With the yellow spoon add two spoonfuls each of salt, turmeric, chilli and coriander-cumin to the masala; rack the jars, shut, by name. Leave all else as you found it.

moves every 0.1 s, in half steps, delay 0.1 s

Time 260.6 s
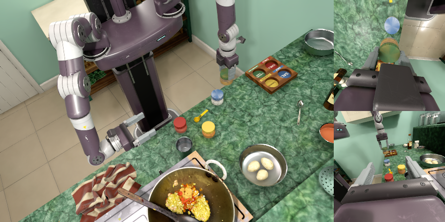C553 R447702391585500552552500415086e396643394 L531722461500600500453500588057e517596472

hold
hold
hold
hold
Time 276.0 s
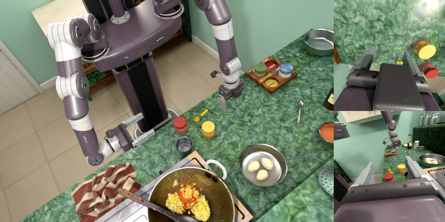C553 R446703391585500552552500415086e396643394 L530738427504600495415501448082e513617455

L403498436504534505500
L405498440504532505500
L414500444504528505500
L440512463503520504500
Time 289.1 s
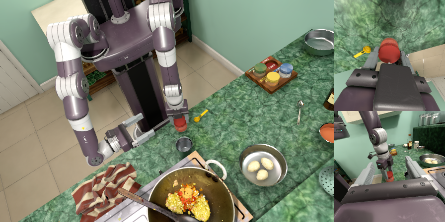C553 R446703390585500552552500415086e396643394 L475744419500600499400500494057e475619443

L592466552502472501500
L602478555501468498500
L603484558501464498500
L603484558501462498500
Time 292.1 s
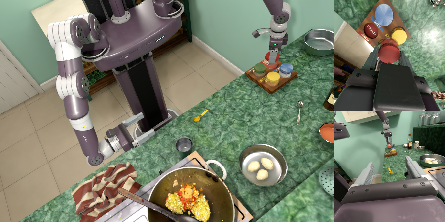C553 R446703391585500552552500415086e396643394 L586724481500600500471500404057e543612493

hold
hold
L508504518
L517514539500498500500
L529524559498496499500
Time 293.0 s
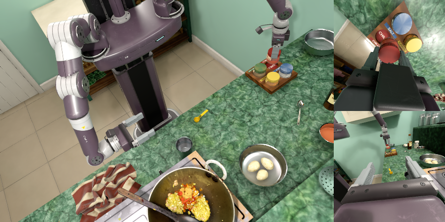C553 R446702391585500552552500415086e396643394 L595733498499600499473499404057e549626504

L503554511501502498500
L499538502
L498522499
L498514499
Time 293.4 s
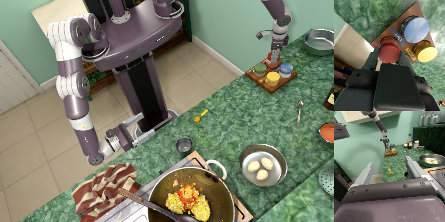C553 R446703391585500552552500415086e396643394 L596744501500600500472499404057e550634505

L497514501
L497508501
hold
hold
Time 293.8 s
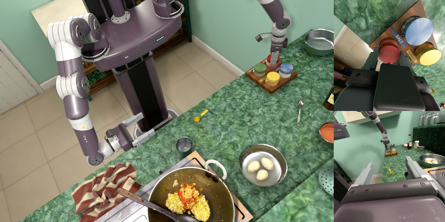C553 R446703391585500552552500415086e396643394 L596747501500600499472500404057e550637505

hold
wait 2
L497504501
L497512501502502501512
L497510501
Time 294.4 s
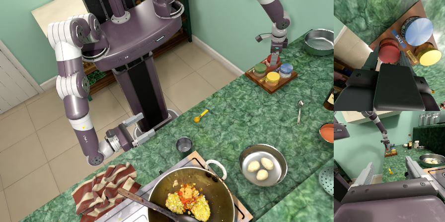C553 R446703391585500552552500415086e396643394 L596748501500600500472500404057e550638505

hold
hold
hold
hold
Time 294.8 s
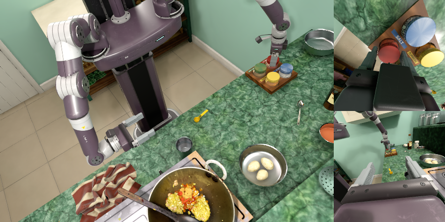C553 R446703391585500552552500415086e396643394 L596749501500600500471500404069e550639505

hold
hold
L499478502
L495458502
L480438503
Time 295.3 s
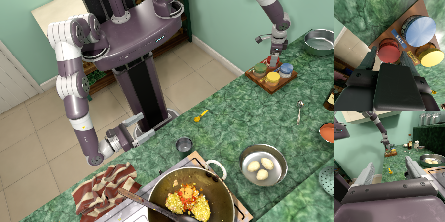C553 R446703391585500552552500415086e396643394 L596746501500600500471500404069e550634505

L461426504
L447420505
L439420508
L439424508
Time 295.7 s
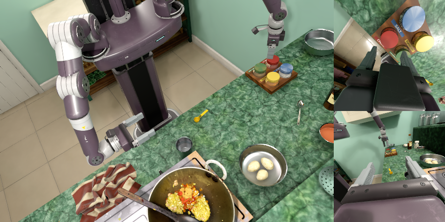C553 R446703391585500552552500415086e396643394 L587730502500600500471500404069e545614505

L444432506
L456448506
L470464504
L485482503
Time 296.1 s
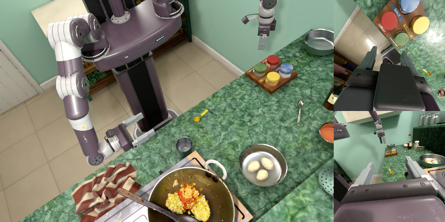C553 R446703391585500552552500415086e396643394 L578718503501600500471500404069e539602506

L495494502
hold
hold
hold
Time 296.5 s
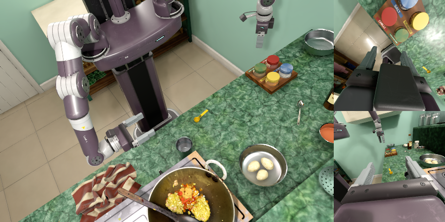C553 R446703391585500552552500415086e396643394 L576716503500600500471500404069e538600506

hold
hold
hold
hold
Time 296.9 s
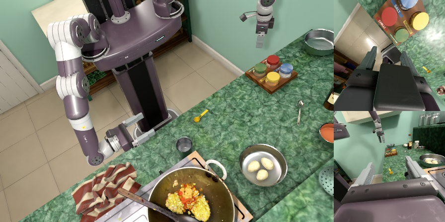C553 R446703391585500552552500415086e396643394 L576716503500600500471500404069e538600506

hold
hold
hold
hold
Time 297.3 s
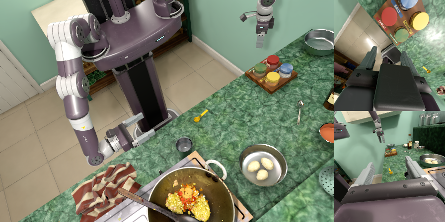C553 R446703391585500552552500415086e396643394 L576716503500600500471500404069e538600506

done
